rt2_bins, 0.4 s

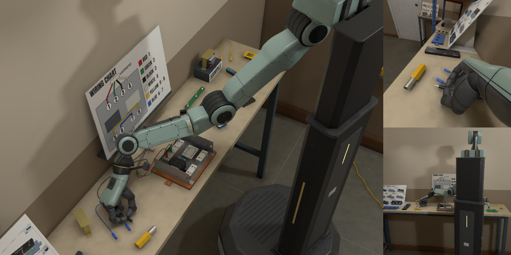R 188 719 4, -42 -2 -91, -6 100 0, 0, tips 23 44 129, 25 65 131, 8 53 77, -13 50 69. Base. Camera -658 1197 1472, 50 -47 -73, -68 -74 0

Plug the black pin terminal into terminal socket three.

0 139 110 157 118 104 122 255 128 126 129 127 129 129 128 128 129 128 129 128 128 128 128
